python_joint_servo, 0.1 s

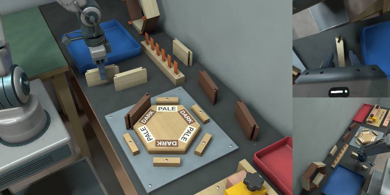R joints -68 13 -61 140 20 35 5, 362 61 36, 1 0 -100, 23 97 1, 50. Torso joints 398. Camera 117 -742 654, 34 65 -68, 86 -51 -7
arm.servo_j([-1.191, 0.223, -1.071, 2.438, 0.347, 0.618, 0.079])
arm.gripper.move(0.050)
torso.move(0.398)

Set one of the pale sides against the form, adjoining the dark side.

arm.servo_j([-1.197, 0.229, -1.073, 2.434, 0.341, 0.623, 0.089])
arm.gripper.move(0.010)
